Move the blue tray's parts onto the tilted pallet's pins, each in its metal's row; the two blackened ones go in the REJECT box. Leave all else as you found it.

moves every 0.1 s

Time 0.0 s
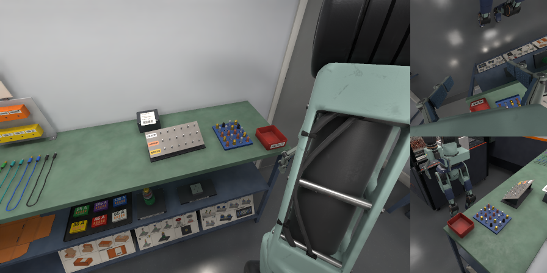C541 R582620349501600500401501484138e535504290

hold
hold
B501497502
B502494504
B502492506
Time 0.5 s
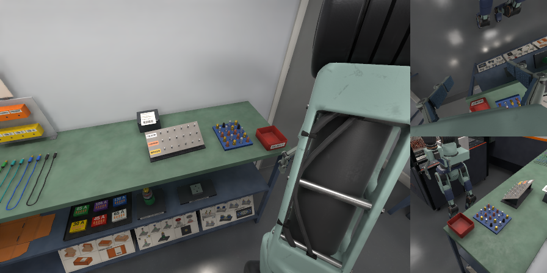C541 R582621349501600500401501484138e534504290

B503490507
B504487509
B504484511
B505482513
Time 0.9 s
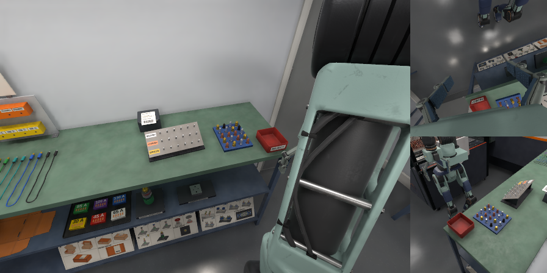C541 R582620349501600500401501484138e534504290

B506480515
B507478516
B507475518
B508473519
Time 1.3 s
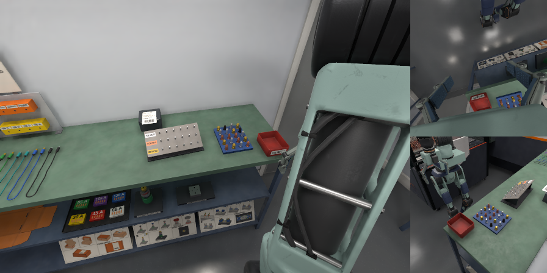C541 R582620349501600500401501484138e534504290

B508472520
B509470521
B509468523
B510467524
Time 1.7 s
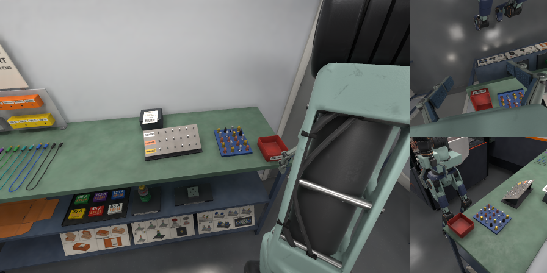C541 R582620349501600500401501484138e533504289

B511465525
B511464525
B511463527
B511463527
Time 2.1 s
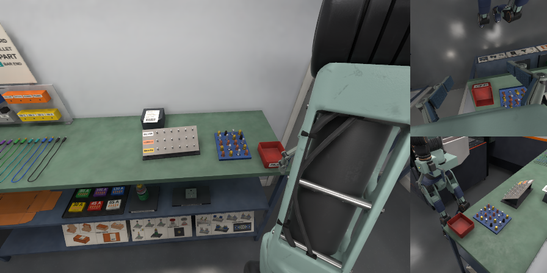C541 R582620349501600500401501484138e533504289

B512462528
B512461528
B512460528
B512460528
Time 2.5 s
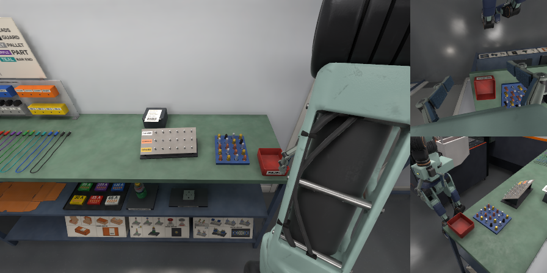C541 R582621349501600500401501484138e533504289

B512461529
B512460529
B512461528
B512461528
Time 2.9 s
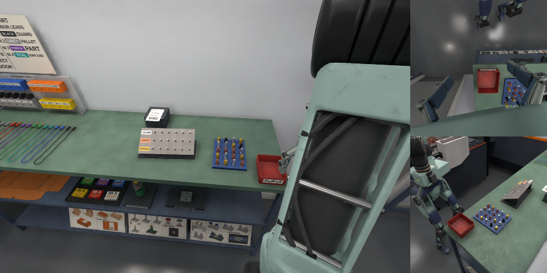C541 R582620349501600500401501484138e533504289

B511462527
B511463526
B511464526
B511465526
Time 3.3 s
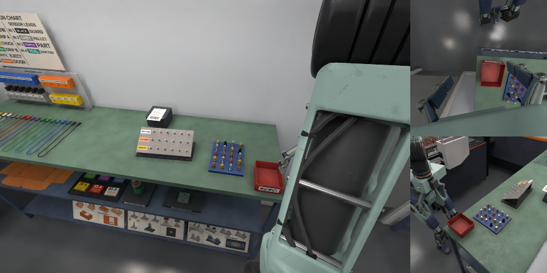C541 R582620349501600500401501484138e535504290

B510466524
B510467523
B509469522
B509471521
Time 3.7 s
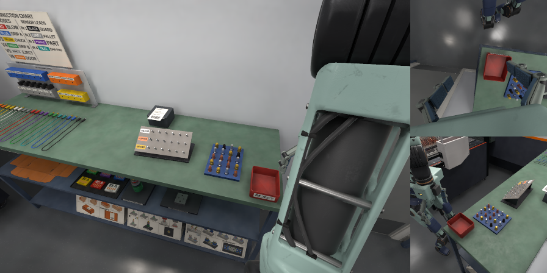C541 R582621349501600500401501484138e533504289

B508473520
B507475518
B506477516
B506479515
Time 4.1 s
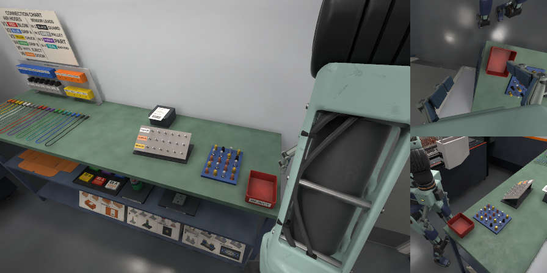C541 R582620349501600500401501484138e534504290

B506481514
B505484512
B504487509
B503489508
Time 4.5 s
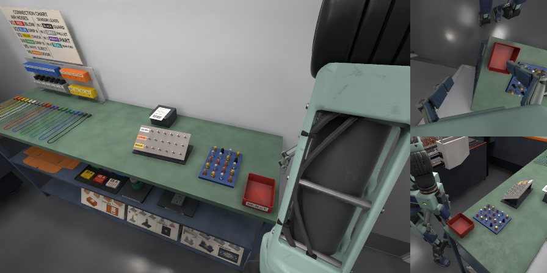C541 R582620349501600500401501484138e534504290

B502491506
B502494504
B501496502
hold
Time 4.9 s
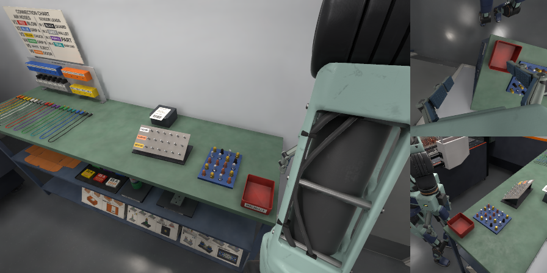C541 R582621349501600500401501484138e535504290

hold
hold
hold
hold
hold
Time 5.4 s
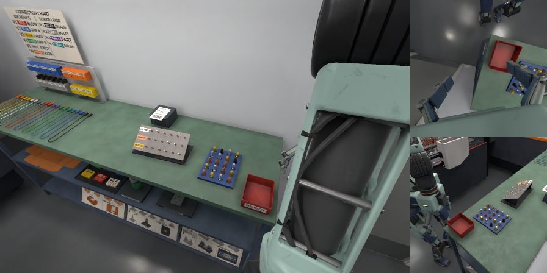C541 R582620349501600500401501484138e535504290

hold
R500499500e500503498
Re499506495
Re499509494
Re499510493
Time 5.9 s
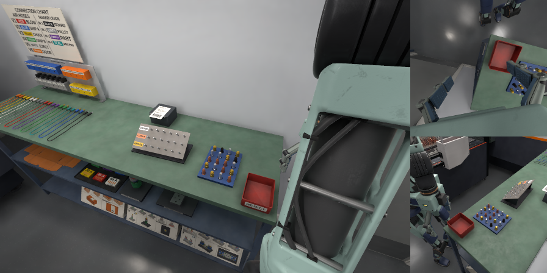C541 R582618349501600500401501484138e535504289

Re500513492
Re500515491
Re499516491
Re499517491
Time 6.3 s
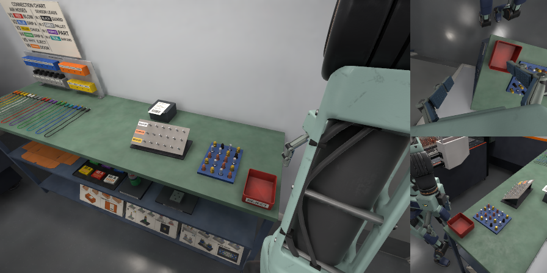C541 R582610349501600500401501484138e534503285

Re500518491
Re500519491
Re500519492
Re499519493
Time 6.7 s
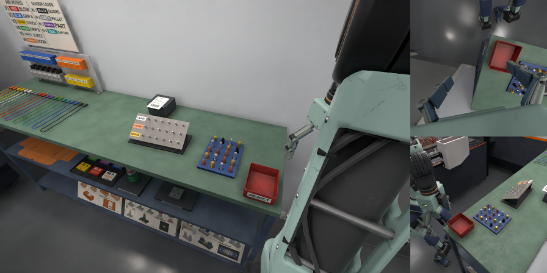C541 R582601349501600500401501484138e534502281

Re499520494
Re500518495
Re500515496
R500501500e500513497
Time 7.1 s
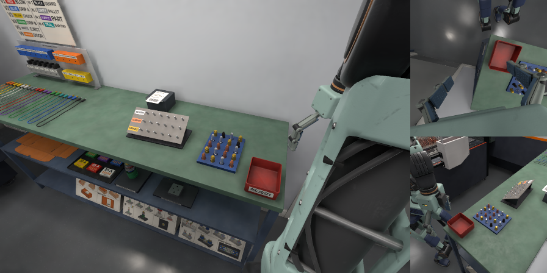C541 R582593349501600500401501484138e534501278

Re500511498
hold
Re500504500
hold
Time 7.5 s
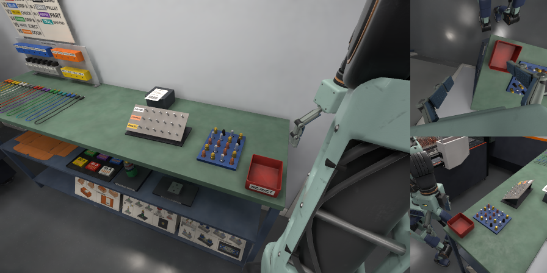C541 R582590349501600500401501484138e534501277

hold
hold
hold
R494502502500500500460
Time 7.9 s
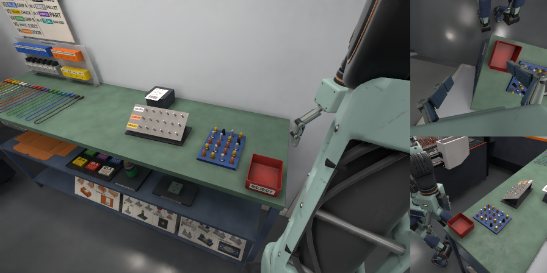C541 R582590349501600500401501484138e534501277

R487504505500499500460
R477507510501498500460
R469509513502497501460
R462511516503495501460
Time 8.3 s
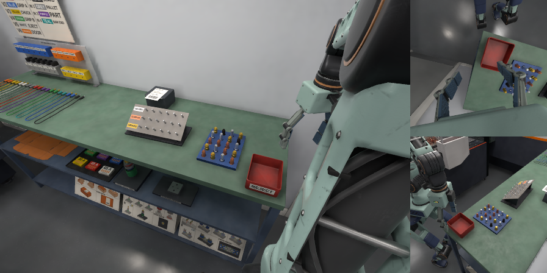C541 R570593354500600502402500481093e533501276

R458512518503493501460
R455512518504492502460
R455512518504492502460
R456513518504492502470
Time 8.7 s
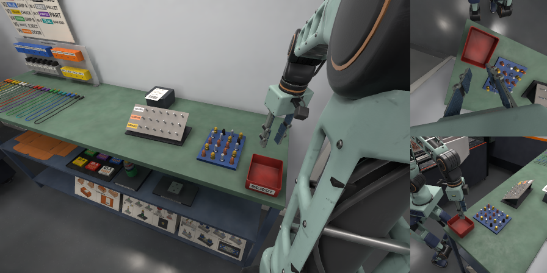C541 R551598362498600507405500469035e531501276

R455514519504492502500
R455515518505492502500
R459515517505493502500
R465516515503495501500
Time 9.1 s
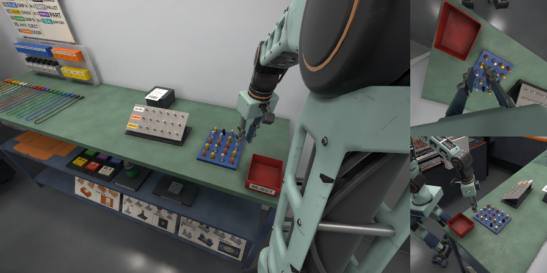C541 R532605369494599512409500459027e528501279

R471517512502497501500
R482514508
R491510503501499501500
R497505501
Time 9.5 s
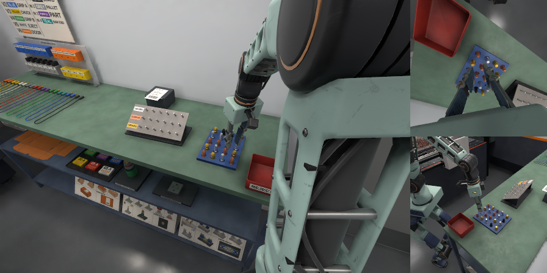C541 R525610372494599513410500457027e525502284

hold
hold
hold
hold
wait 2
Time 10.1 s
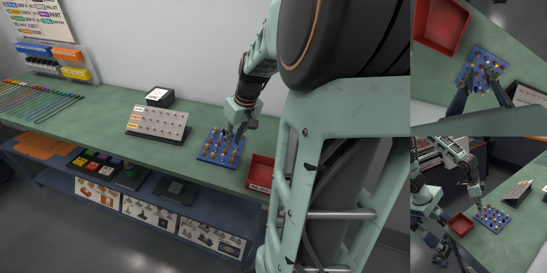C541 R525610372493599514410500457027e525502284

R501505495
R502512489
R503521487
R503526489
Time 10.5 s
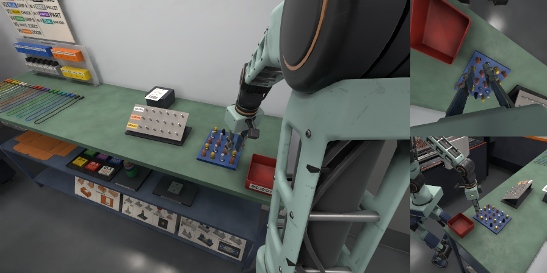C541 R526615369493599514410500457027e526502283

R502526493
R500521498
R500517500499500499500
R500514500
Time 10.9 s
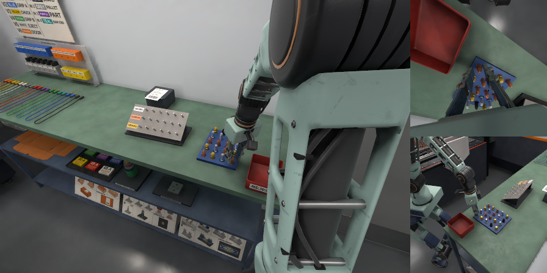C541 R526626367494599513410500457027e525503287

R500510500
R500507500
hold
hold
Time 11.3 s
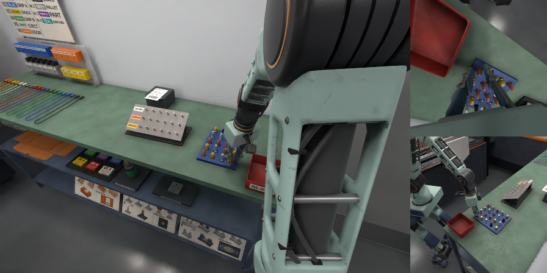C541 R526628367494599513410500457027e524504289

hold
R500500500500501500473
hold
hold
hold
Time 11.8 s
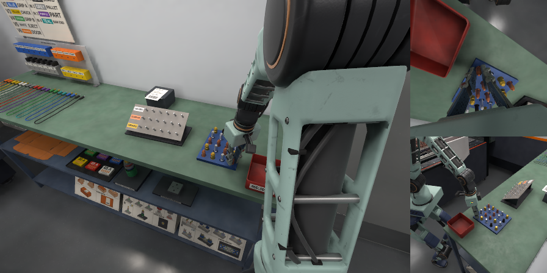C541 R526628367494599513410500457015e524504289

hold
hold
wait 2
R500493500
R500484500
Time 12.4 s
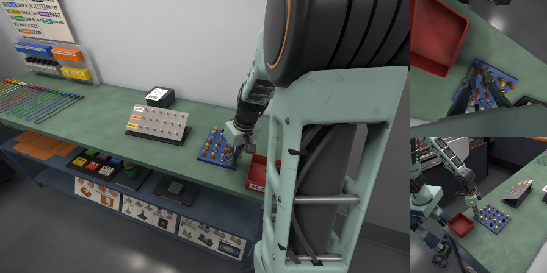C541 R526627367494599513410500457014e524504289

R500471500
R498460501500499500500
R491455503501499500500
R481457507502498499500
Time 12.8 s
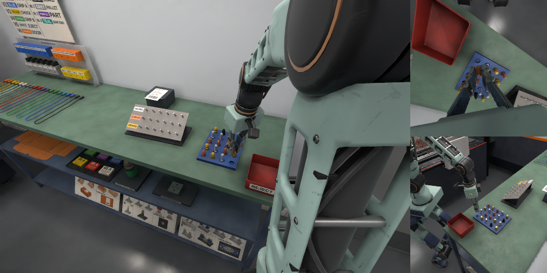C541 R525612367494599514410501457014e526501280

R469464512503496498500
R460474516505494497500
R454483518507494496500
R451488518508493496500
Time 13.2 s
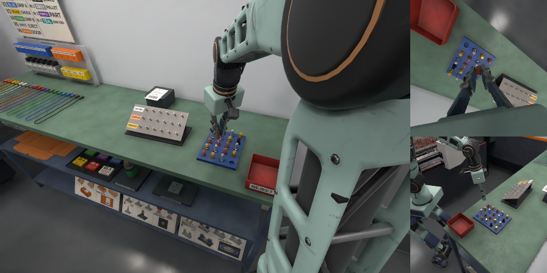C541 R509599374497598521413508451014e524501277

R451493519508493496500
R450496520508493496500
R450498520509492496500
R451498519509492496500
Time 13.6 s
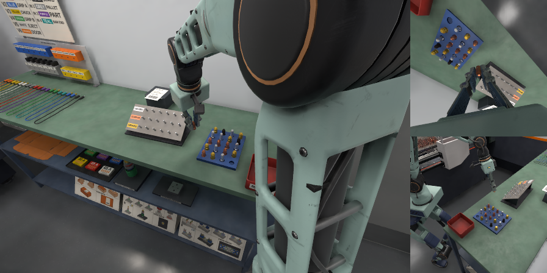C541 R487597382501595532420520443014e518503282

R452498518508493496500
R450499519508493496500
R451499519508493496500
R450498519509492496500
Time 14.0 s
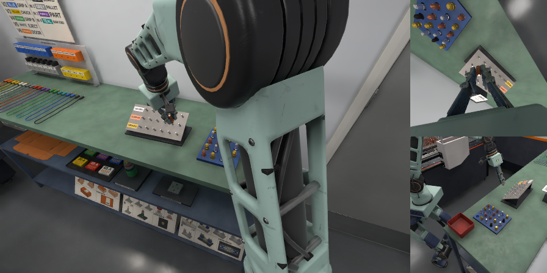C541 R466596390503590543428532438014e507507289

R452499519509492496500
R452499519508493496500e469516511
R451500521508493497500e467519512
R452501521507494497500
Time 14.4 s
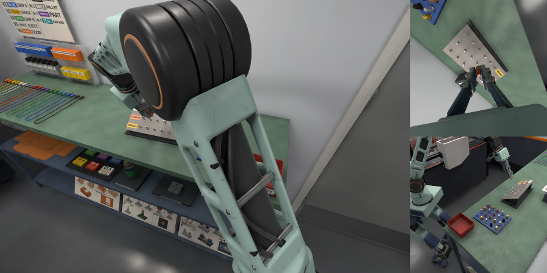C541 R444596398504585553438543435014e494514294

R458503520505496498500
R465505518503497499500
R478507513
R489507509
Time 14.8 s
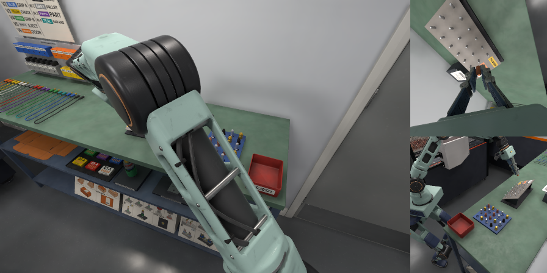C541 R430597405503582557441548434014e484523301

R496504505
R499501502
hold
hold
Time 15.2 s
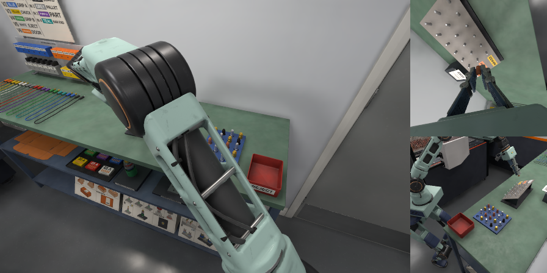C541 R428599407503582557441548435014e483525302

hold
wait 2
R501505504
R502511508
R503518512
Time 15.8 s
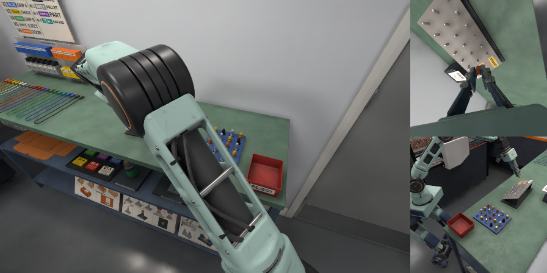C541 R428602409503582557441548434014e482526303

R504521514501500501500
R504518511
R503511507
R501507504
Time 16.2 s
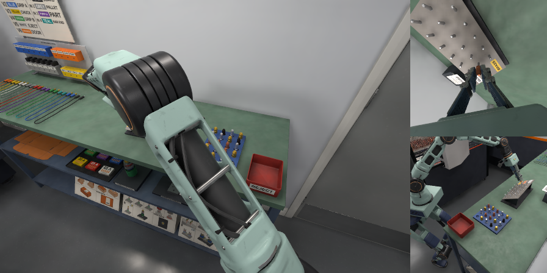C541 R430609414502582558441548435014e481529306

R501508504
R502510506
R503511507
R502510506
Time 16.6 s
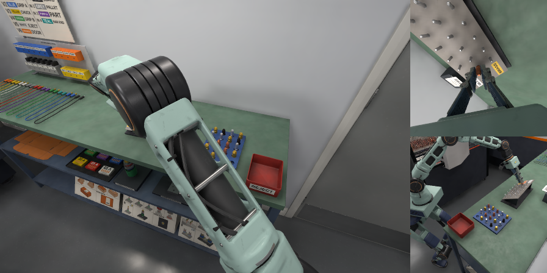C541 R430614416502582558441548435014e481531308

R502507504
R501503502
hold
hold
R501500500500500499513
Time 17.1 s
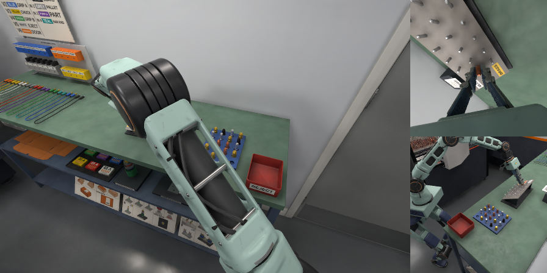C541 R431615417502582558441548435014e480532309

hold
hold
hold
hold
R499500500
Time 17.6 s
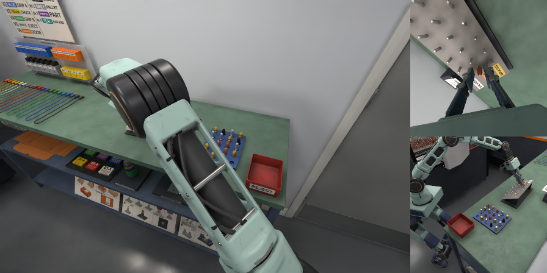C541 R431615417503581558442548435027e480532309

hold
hold
hold
R499493496
R498485491
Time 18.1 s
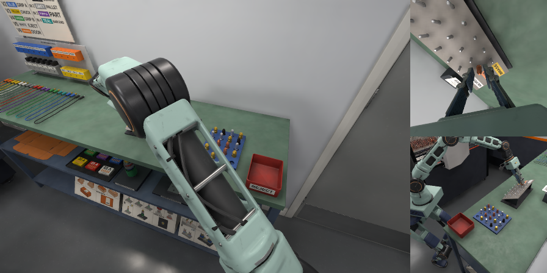C541 R431614416503582558442548435027e480532309

R501474483
R508470476499501501500
R524475472497503502500
R540487472495505502500
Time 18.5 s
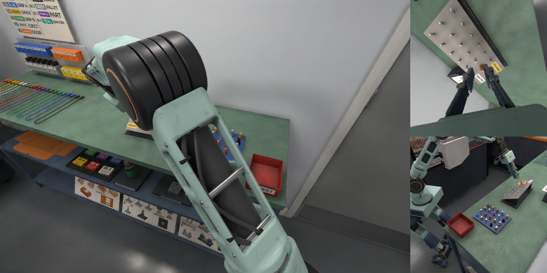C541 R437602405503583556439546435027e486522301

R549496474492507504500
R551500475491508505500
R552502476490508505500
R552503477489509505500
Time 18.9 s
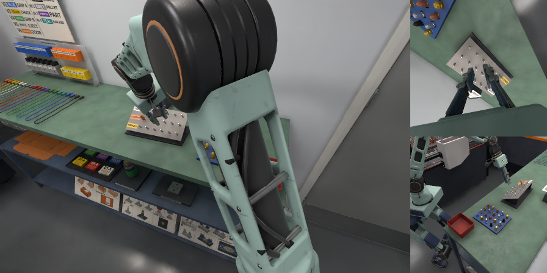C541 R459602395502589545429533438027e501511294

R552504478489509505500
R552505477490509505500
R552505477490509505500
R551504478490508504500
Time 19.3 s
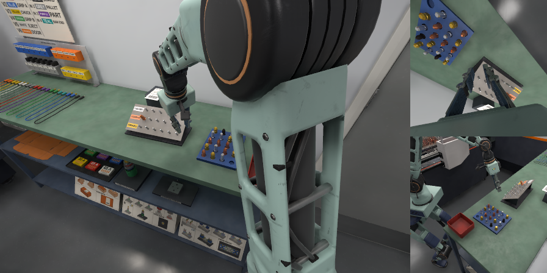C541 R479604386500594534420520443027e513505288

R552505478489508504500
R551506478490509505500
R551509478490509505500
R549512479491507504500
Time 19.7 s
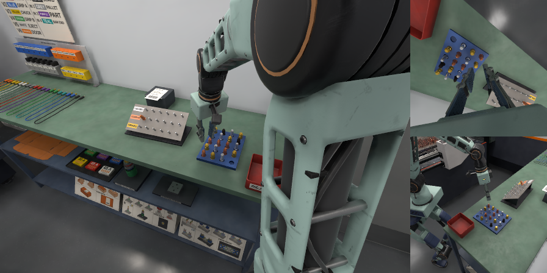C541 R504607375495598518412504453027e522503284

R543518482493505503500
R534521485496503502500
R521520491498502500500
R509515496
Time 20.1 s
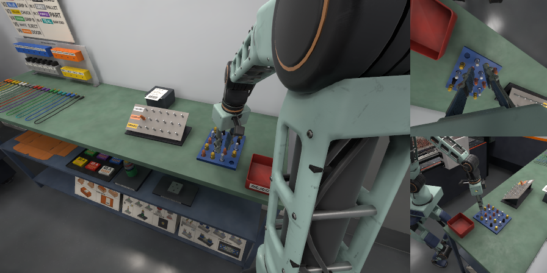C541 R517615370493599514410500457027e525503284

R502509499
R501503500
hold
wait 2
R500504500
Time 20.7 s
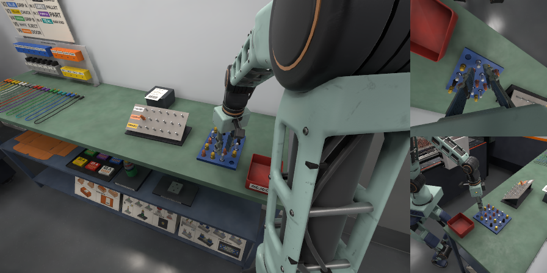C541 R517617370494599513410500457027e525503285

R500508500
R500513500
R500516500
R500517500
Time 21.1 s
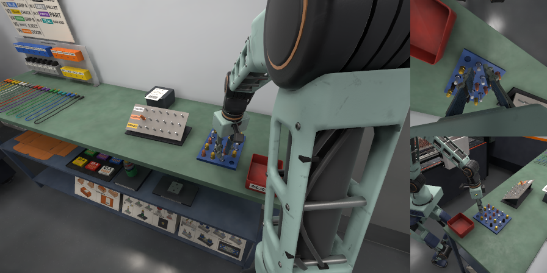C541 R517622370494599513410500457027e524504288

R500514500
R501511500
R501507500
R500503500
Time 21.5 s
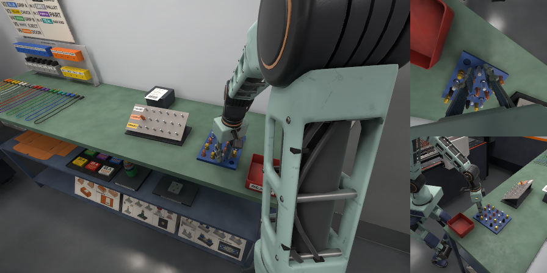C541 R517627370494599513410500457027e524505291

hold
hold
R500500500500500501473
hold
